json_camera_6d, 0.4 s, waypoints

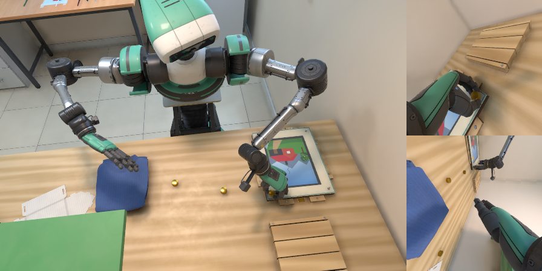R -321 124 830, -2 99 10, 99 3 -11, 30, tips 55 104 74, 27 144 97, 5 153 102, -18 145 97, -40 123 85. L 251 210 915, 7 56 83, -91 -30 28, 14, tips 16 -33 123, 25 -63 125, 5 -62 124, -10 -42 56, -22 -40 52. Base. Camera 922, -6 -56 -82
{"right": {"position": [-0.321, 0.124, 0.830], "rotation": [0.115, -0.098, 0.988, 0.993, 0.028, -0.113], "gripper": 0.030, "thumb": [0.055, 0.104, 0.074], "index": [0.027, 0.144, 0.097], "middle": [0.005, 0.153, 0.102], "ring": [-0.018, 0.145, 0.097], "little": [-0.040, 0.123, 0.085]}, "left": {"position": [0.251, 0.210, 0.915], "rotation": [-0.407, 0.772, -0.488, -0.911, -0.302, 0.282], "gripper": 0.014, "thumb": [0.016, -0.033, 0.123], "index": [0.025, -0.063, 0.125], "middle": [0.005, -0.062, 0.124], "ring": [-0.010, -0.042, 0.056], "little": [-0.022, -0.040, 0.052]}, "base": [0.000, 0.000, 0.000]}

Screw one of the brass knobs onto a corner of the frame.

{"right": {"position": [-0.321, 0.124, 0.830], "rotation": [0.115, -0.098, 0.988, 0.993, 0.028, -0.113], "gripper": 0.030, "thumb": [0.055, 0.104, 0.074], "index": [0.027, 0.144, 0.097], "middle": [0.005, 0.153, 0.102], "ring": [-0.017, 0.144, 0.098], "little": [-0.040, 0.123, 0.085]}, "left": {"position": [0.252, 0.210, 0.915], "rotation": [-0.727, 0.594, -0.345, -0.684, -0.578, 0.445], "gripper": 0.001, "thumb": [0.017, -0.059, 0.112], "index": [0.021, -0.050, 0.120], "middle": [0.005, -0.050, 0.119], "ring": [-0.010, -0.044, 0.055], "little": [-0.021, -0.041, 0.051]}, "base": [0.000, 0.000, 0.000]}
